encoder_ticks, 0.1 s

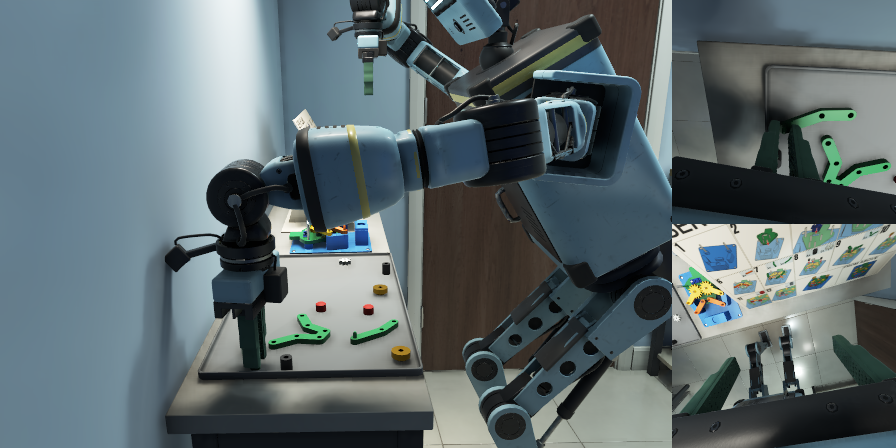R joints 158 40 -88 107 -54 105 -107, 398 -170 1145, 0 0 -100, 0 -100 0, 110. L joints 127 63 -108 62 99 -81 -11, 549 581 845, -1 0 -100, -14 -99 0, 12. Torso joints 356. Base. Camera 406 1185 1181, 6 -96 -27, -100 -5 -3
3850,2501,1048,3270,1439,3244,832,110,3495,2768,820,2749,3169,1125,1925,12,356,0,0,2048

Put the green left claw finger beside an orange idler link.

3850,2501,1048,3269,1439,3244,832,110,3495,2768,820,2749,3169,1126,1925,19,356,0,0,2048
